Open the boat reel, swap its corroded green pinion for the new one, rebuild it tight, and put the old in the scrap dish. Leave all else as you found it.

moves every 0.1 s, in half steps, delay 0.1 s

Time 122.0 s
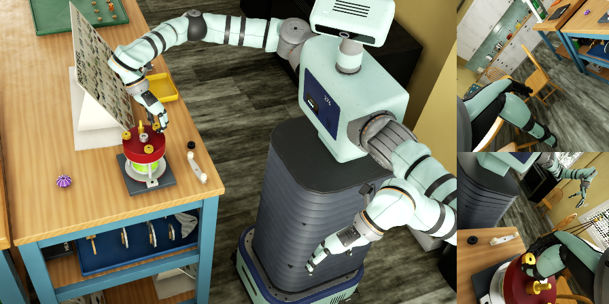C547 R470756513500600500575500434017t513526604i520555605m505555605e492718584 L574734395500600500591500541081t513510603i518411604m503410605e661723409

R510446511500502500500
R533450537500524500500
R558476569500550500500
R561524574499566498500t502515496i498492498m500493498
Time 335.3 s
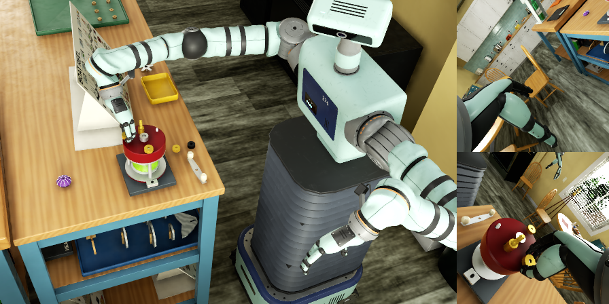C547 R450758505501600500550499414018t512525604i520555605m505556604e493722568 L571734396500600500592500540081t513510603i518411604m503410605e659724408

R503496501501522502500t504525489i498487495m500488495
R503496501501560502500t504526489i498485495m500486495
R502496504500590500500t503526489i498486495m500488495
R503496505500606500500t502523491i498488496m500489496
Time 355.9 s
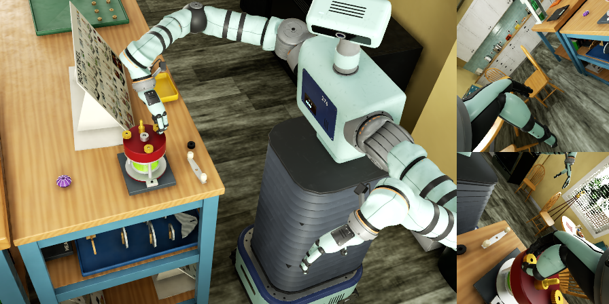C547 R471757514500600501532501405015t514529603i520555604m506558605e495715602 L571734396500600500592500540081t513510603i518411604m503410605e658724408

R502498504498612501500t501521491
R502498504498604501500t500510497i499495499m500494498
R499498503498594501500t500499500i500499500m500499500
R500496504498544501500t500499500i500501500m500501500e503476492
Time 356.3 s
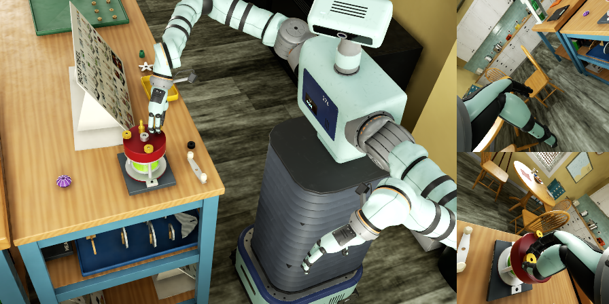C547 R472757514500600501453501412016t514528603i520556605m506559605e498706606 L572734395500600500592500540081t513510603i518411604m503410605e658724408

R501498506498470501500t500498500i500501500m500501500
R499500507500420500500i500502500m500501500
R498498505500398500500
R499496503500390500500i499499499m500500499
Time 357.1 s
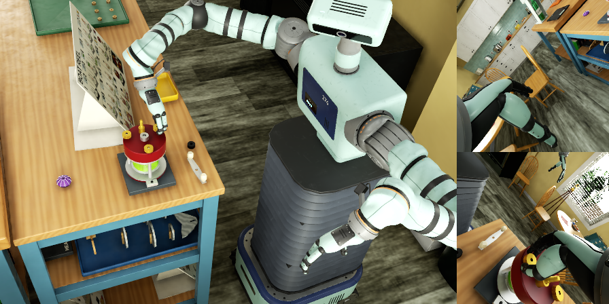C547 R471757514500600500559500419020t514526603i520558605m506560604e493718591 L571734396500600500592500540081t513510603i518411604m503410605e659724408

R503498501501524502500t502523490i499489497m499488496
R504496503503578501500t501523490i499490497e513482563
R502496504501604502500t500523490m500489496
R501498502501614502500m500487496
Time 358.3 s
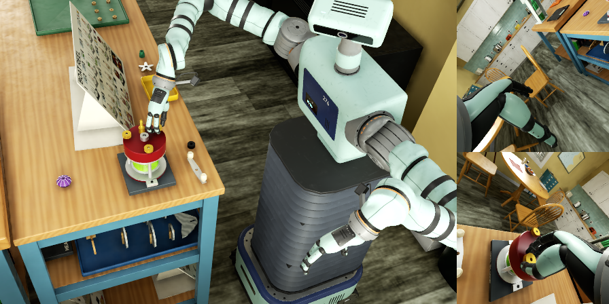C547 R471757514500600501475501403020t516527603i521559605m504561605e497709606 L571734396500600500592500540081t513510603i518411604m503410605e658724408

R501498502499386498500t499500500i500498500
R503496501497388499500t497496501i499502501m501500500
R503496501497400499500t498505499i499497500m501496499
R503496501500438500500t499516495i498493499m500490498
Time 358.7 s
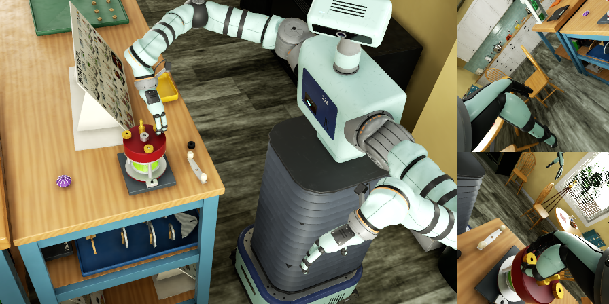C547 R471757514500600500556500417022t515525603i520559605m505561604e493717592 L571734396500600500592500540081t513510603i518411604m503410605e658724408

R503496501501508502500t502524490i498488497m500488496e499510503
R504496503501568502500t501522491e509502556
R505496504501602502500t501523490i499491497m500489496
R504498503500614500500
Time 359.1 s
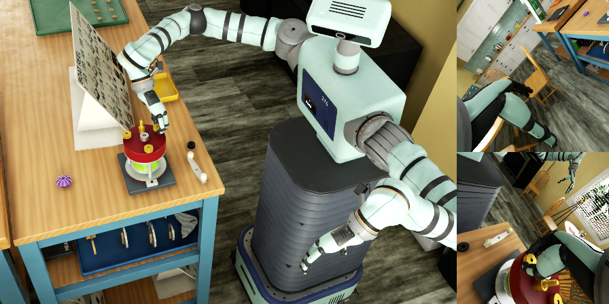C547 R471757514500600501540501408015t515529603i519555604m505558604e494717600 L571734396500600500592500540081t513510603i518411604m503410605e658724408

R501498502500616500500t501521491i499490497m499487496
R501496502498612501500t500513495i499494499m500492498
R501496502498600501500t500502500i500499500m500499500
R500496504498564501500t500499500i500501500m500501500
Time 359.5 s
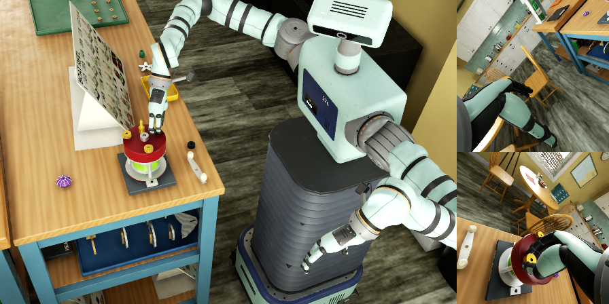C547 R472757514500600501458501409016t515529603i520556605m505558605e498707606 L572734395500600500592500540081t513510603i518411604m503410605e658724408

R498498505498492501500t500499500i500501500m500501500
R498498505500432500500m500501499
R498498505500402500500
R500498504500390500500t499500499
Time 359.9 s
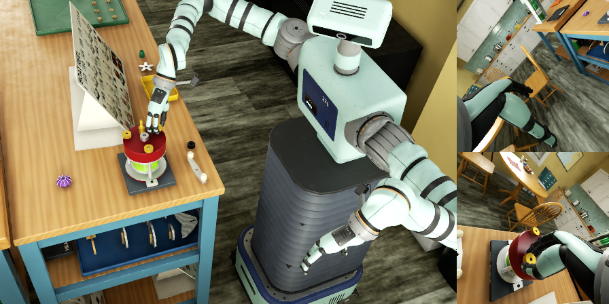C547 R471757514500600501472501404020t515527603i520559605m505560604e497710606 L571734396500600500592500540081t513510603i518411604m503410605e658724408

R501498502499384498500i499498499
R500496500497388499500t498502500i500498500m500499501
R500496500497400499500t499513497i499493499m500494499
R503496501500420500500t501523491i499489497m500489497
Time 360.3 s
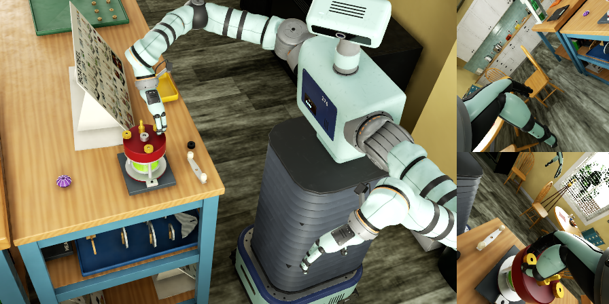C547 R471757514500600500554500416020t514527603i520558605m505560604e493719592 L571734396500600500592500540081t513510603i518411604m503410605e658724408

R503496501500458500500t501523490i499489497m500489496
R504496500500488500500t501523490i499489497m500489497
R504496500
hold
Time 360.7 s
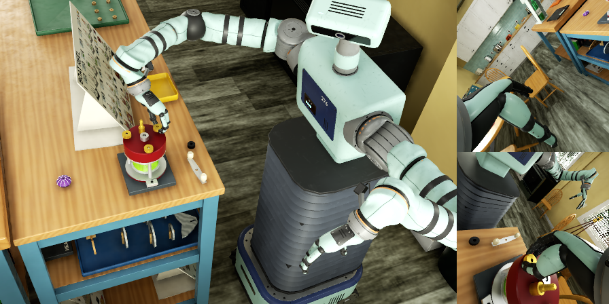C547 R471757514500600499576499434014t515529603i520554604m505558604e492719587 L571734396500600500592500540081t513510603i518411604m503410605e658724408

R504498500501512502500i499491497m500491496e501492506
R504498500501544502500t500521491i499493498m500492497
R504498500503578501500t499518492i499494498m500493497
R503498501500602500500t499517494i499495499m500494498
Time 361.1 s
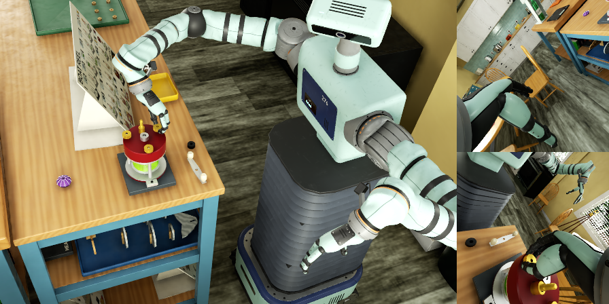C547 R471757514500600500559501419015t515529604i520554604m505558604e493717595 L571734396500600500592500540081t513510603i518411604m503410605e658724408

R503498501498612501500t499516494
R503498501498614501500t500516494
R500498500498608501500t500511496i499496499m499495499
R500498500497598499500t500503499i500498499m500498499
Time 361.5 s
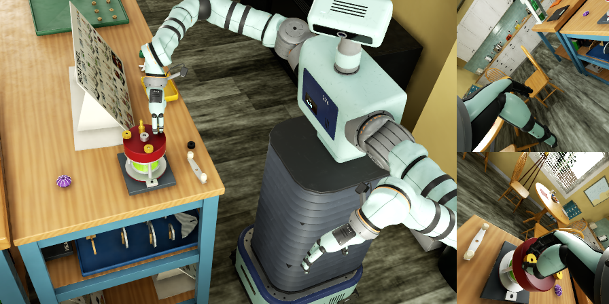C547 R472757514500600501478501402015t514529603i520555605m506559605e498708606 L572734396500600500592500540081t513510603i518411604m503410605e658724408

R498498501497574499500t500499500i500501500m500500499e503464489
R497498504500506500500t500499500i500501500m500501500
R498498505500442500500t500499500i500502500m500502500
R497498506500408500500t500498500i500502500m500502500
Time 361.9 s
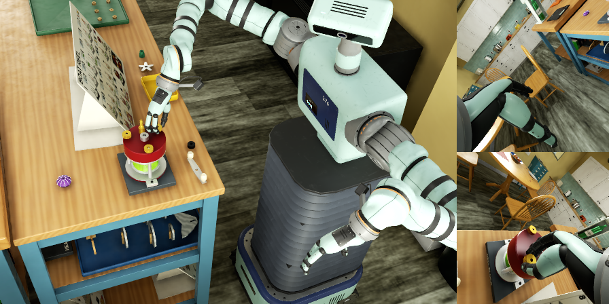C547 R472757513500600501447500415018t515527604i520557605m506560604e498704606 L572734395500600500592500540081t513510603i518411604m503410605e658724408

R497498504500392500500
R500496500499386498500
R500496500499386498500t498498501i500501500m500498501
R502496499497396499500i500501500m500497501
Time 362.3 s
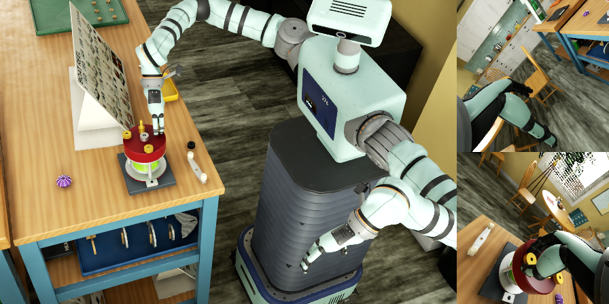C547 R471757514500600501532501405022t515525604i520559605m506562604e494716597 L571734396500600500592500540081t513510603i518411604m503410605e658724408

R503496501497420499500m500496500
R503496501500486500500t499499500m500495500
R502498504503554501500t500502499m500499500
R504498507503594501500t500509497i499497499m500498499e517474572
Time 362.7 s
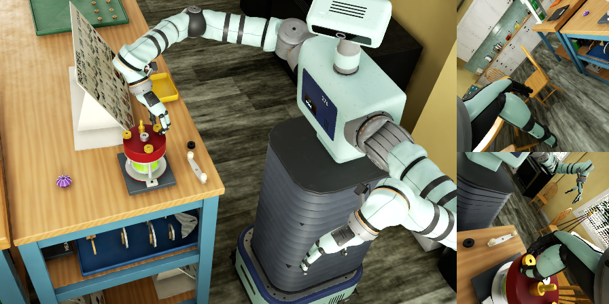C547 R471757513500600500561500421024t513522605i520560605m506557605e493717594 L571734395500600501592500540081t513510603i518411604m503410605e658724408

R503498505500612500500t502519494i499492498m499493497e523460574
R502496504498616501500t503526489i498487497m499488495
R503496501498612501500t502519493i499491498m499489496
R502496499496602502500t500505499i500498500m500496499
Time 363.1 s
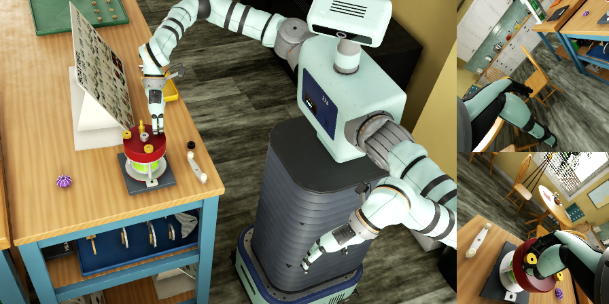C547 R472758514500600502483502401016t514530603i520557604m505559605e498707606 L572734396500600500592500540081t513510603i518411604m503410605e658724408

R501496502496584502500t499497500i500502500m501500500
R499496503497520499500t499497500i500503500m501501500
R497496504499452498500
R498498505500412500500i500501500
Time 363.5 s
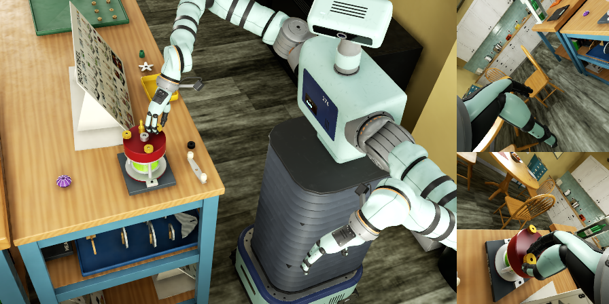C547 R472757514500600501451501413021t513526603i520559605m506560605e498704606 L572734395500600500592500540081t513510603i518411604m503410605e658724408

R500498504500394500500i500499500
R501496502500388500500i500498500
R503496501497384499500t500498501i500501501m499500500
R503496501497392499500t500501500i500500501m499498499
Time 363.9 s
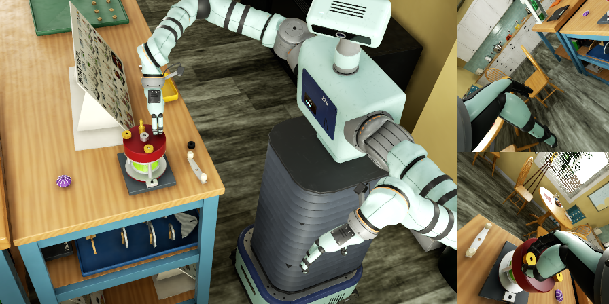C547 R471757514500600501528501404021t513526603i520559605m506560605e494715598 L571734396500600500592500540081t513510603i518411604m503410605e658724408

R502496499500412500500t501511497i499495499m499493498
R503498501500472500500t502522492i499489497m500488496e495516469
R503496501501542502500t502525490i499488497m500488496
R504496503503588501500t502525489m500488496
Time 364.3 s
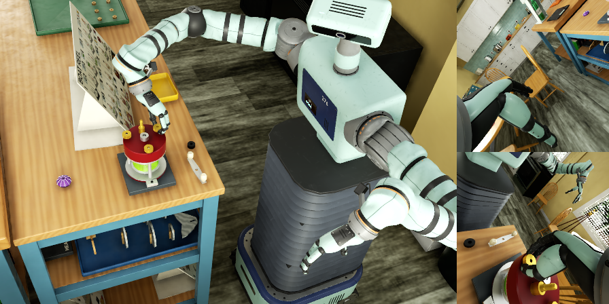C547 R471757514500600500563500423017t514526604i520556604m505557604e493718594 L571734395500600500592500540081t513510603i518411604m503410605e659724408

R504496503501610502500t501524490
R501498502499616503500i498491497m499486495
R501498502498612501500t500521492m499486495
R501498502497604499500t500510497i499496499m500494498
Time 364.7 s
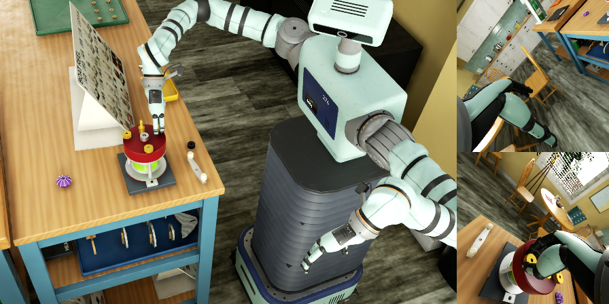C547 R472757514500600501487501401015t515529603i520555605m505558605e497710606 L572734396500600500592500540081t513510603i518411604m503410605e659724408

R499496503498592501500t500499500i501500500m501500500
R498496505498536501500i500501500m501501500
R498498505500462500500t500499499i500501500m500502500
R498498505500416500500t500499500i499501500
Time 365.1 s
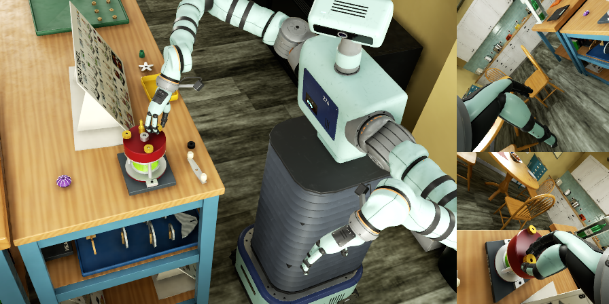C547 R472757513500600501448501415019t515527604i521557605m506560605e498706606 L571734395500600500592500540081t513510603i518411604m503410605e658724408

R498498505500396500500t499499500i500501500
R499498503500388500500
R500496500497386499500t498498500i500501500
R502496499497392499500t498499501m500495500
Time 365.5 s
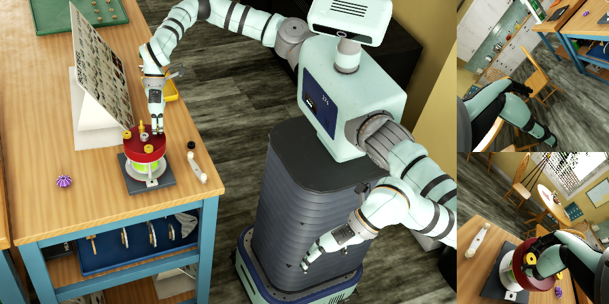C547 R471758514500600501524501403022t515526604i520559605m505561605e494716599 L571734396500600500592500540081t513510603i518411604m503410605e658724408

R502496499498404501500t498497501
R503496501500458500500m500495500
R504496503502530499500t500505499i499497500m500498499e505490522
R503498505503582501500t501516495i499492498m500495497
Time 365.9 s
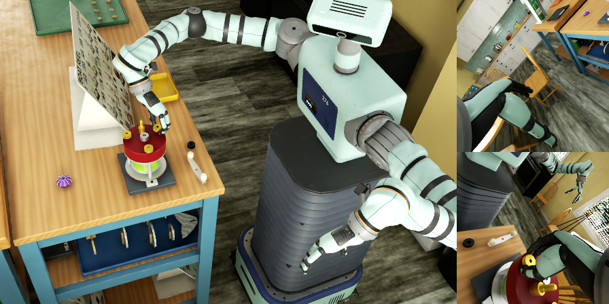C547 R471757513500600500568499427023t513523605i520559605m505557605e492719590 L571734395500600500592500540081t513510603i518411604m503410605e659724408

R501498506501606502500t502524491i499488497m499491496
R503498505499614503500t503525490i499489497m499487495
R504496503498614501500t503522491m499485494
R503496501497606499500t501511497i499495499m500492498
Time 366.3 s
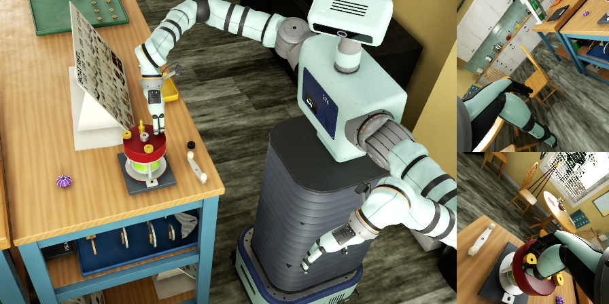C547 R472758514500600502491502400015t513529603i520555605m505558605e497709606 L572734396500600500592500540081t513510603i518411604m503410605e659723408

R501496502498596501500t500499500i499500500m501500500
R502496504496570502500t499498500i500501500m500501500
R500496504496532502500t499498500i500501500m500501500
R500496504
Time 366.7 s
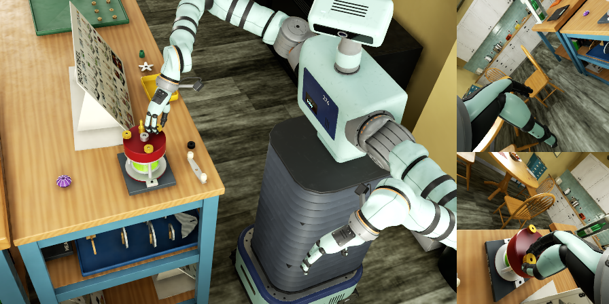C547 R472757513500600500436500423020t513526604i520557605m506560605e498703605 L572734395500600500592500540081t513510603i518411604m503410605e659723408

hold
Rm500500499
R502498504500480500500i499500499
R502498504502446499500
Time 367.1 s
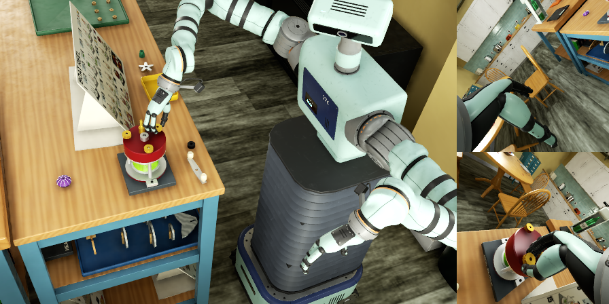C547 R472757514500600500437500422021t513526604i520558605m505560605e498704606 L571734396500600500592500540081t513510603i518411604m503410605e659723408

R500498504502416499500i499499499
R497498504500400500500
R499496503498390501500
R501496502498384501500
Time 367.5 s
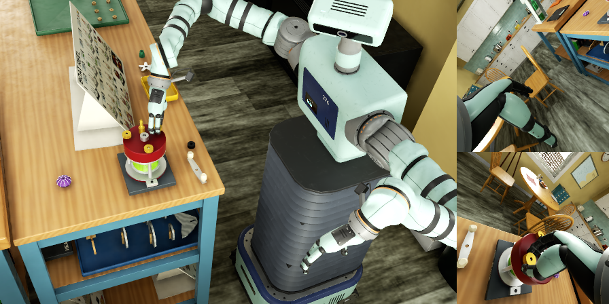C547 R471758514500600501497501400022t513526604i519559604m505560604e496712603 L571734396500600500592500540081t513510603i518411604m503410605e659723408

R503498501497390499500t500501500i500501501
R503498501499402498500t501512497i500497500m500494499
R503496501500444500500t502522492i499492498m499490497
R502496499501516502500t502525489i499489497m499488496e500508509
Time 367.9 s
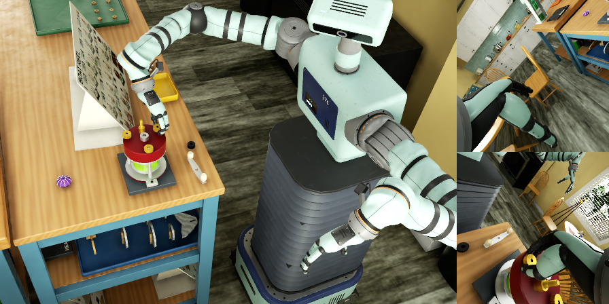C547 R471758514501600500568499426019t514527604i519557605m505559604e492718590 L571734396500600500592500540081t513510603i518411604m503410605e659724408

R504496500501572502500t501525489i499490498m499488496
R505496502501602502500m500488496
R501496502501616502500t499523490i499492498m500487496
R500496500500620500500t498522490i499491497m500485495
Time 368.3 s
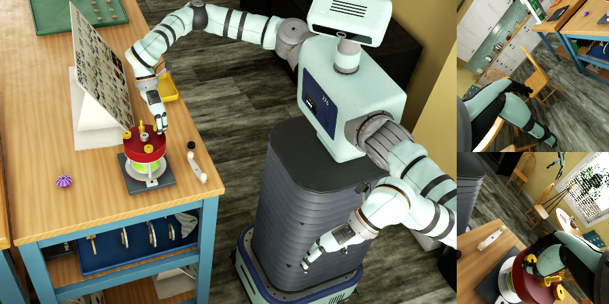C547 R472758514500600501518501402013t517531603i519554604m505559605e496715604 L572734396500600500592500540081t513510603i518411604m503410605e659724408

R500496500498612501500t498512495i499495498m500491497
R498496501496598502500t499501500i500499500m500499500
R497496504496558502500t500499500i500501500m500501500
R498496505498486501500t499499500i500502500m500502500
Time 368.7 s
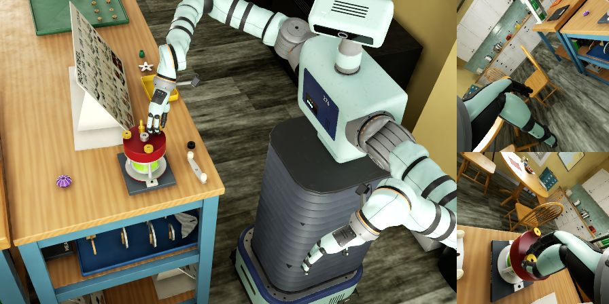C547 R472757513500600501445501417016t517529604i520555605m505559605e498706606 L572734395500600500592500540081t513510603i518411604m503410605e658724408

R499498507500430500500t499499499m500502500
R497498506500402500500i499501500
R497498504497390499500
R501496502497386499500t499500500m500499500
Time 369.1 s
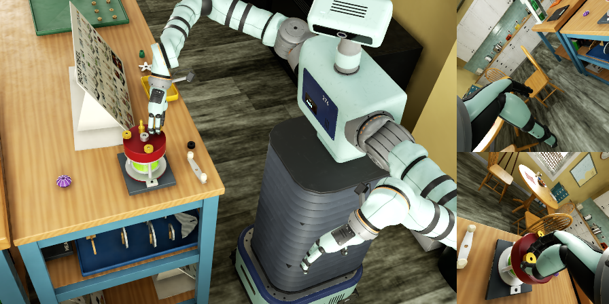C547 R471758514500600502496502400020t517527603i519559605m505561605e496714604 L571734396500600500592500540081t513510603i518411604m503410605e658724408

R503496501498388501500t496495501i501501500m500496500
R503496501498400501500
R503496501500438500500m500496500
R503496501502508499500t499500500m500499500
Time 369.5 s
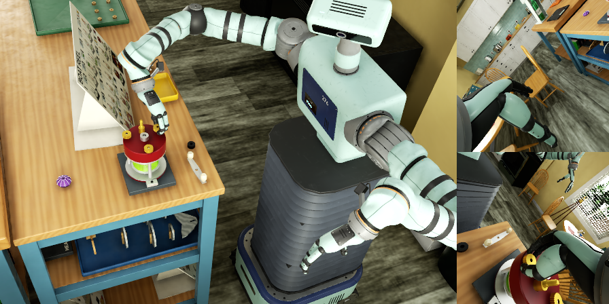C547 R471757514500600499567499426023t514523604i520560605m505558605e492719590 L571734396500600500592500540081t513510603i518411604m503410605e658724408

R505498504503568501500t500512497i499494499m500495498e511484555
R504498507501600502500t502522493i499489498m500491497
R503496505499614503500t502525490i498487497m500489495
R504496503498616501500m499487494
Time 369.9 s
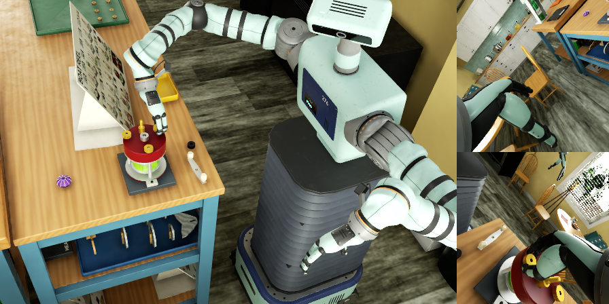C547 R471758514500600501531501405017t513527603i520556604m505557605e495716600 L571734396500600500592500540081t513510603i518411604m503410605e659724408

R503496501498608501500t501514495i499493498m499490496
R503496501498598501500t500503499i500498499m500497499
R501496502496568502500t500499500i500501500m501501500
R500496504498498501500t500498500i500502500m501502500
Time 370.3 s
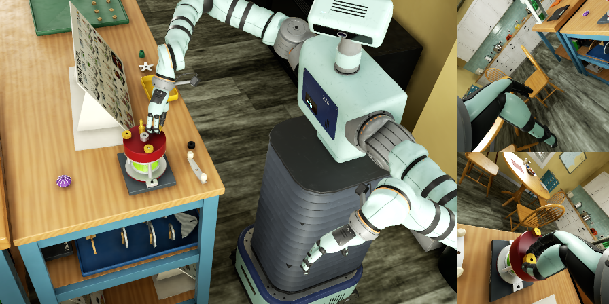C547 R472758513500600501446501416017t514527603i520556604m505558605e498705605 L572734395500600500592500540081t513510603i518411604m503410605e658724408

R501496506500436500500t500499500m500501500
R498498505500406500500
R499498503499394498500
R501498502499386498500i500498500
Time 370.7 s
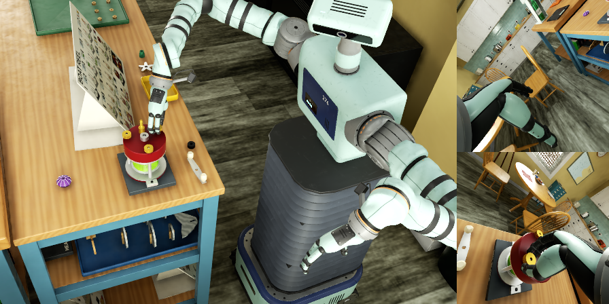C547 R471758514500600501491501400021t514526603i520559605m505560605e496712604 L571734396500600500592500540081t513510603i518411604m503410605e658724408

R503498501500386500500t499497501i500502500m500501500
R502496499498396501500t500507499i500497500m500495499
R503496501498426501500t501518494i499492498m500490497
R503496501500494500500t502526489i499488497m500487495e500494491
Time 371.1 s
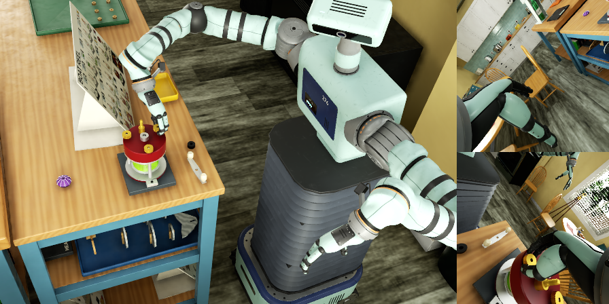C547 R471758514500600500565500424020t514525604i520558605m505559605e492719590 L571734396500600500592500540081t513510603i518411604m503410605e659724408

R504496503502560499500
R506496503503596501500t502525489i499491497m500488495
R505496502501612502500t502524490
R503496501499614503500m499486495
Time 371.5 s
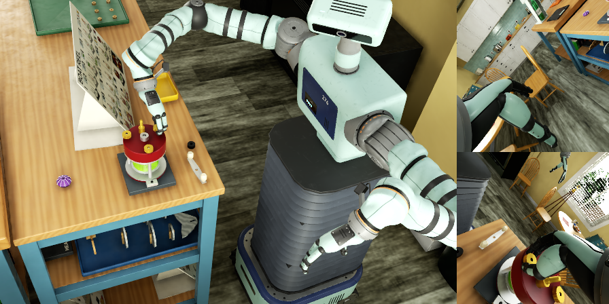C547 R471758514500600502524501403016t514528603i520555604m506558604e496713603 L571734396500600500592500540081t513510603i518411604m503410605e659724408

R504496503498610501500t501518493i499493498m499490497
R503496501497600499500t500506498i499497499m500497499
R501496502498578501500t500499500i499500500m501500500
R502496504498514501500t500499500i500501500m501501500
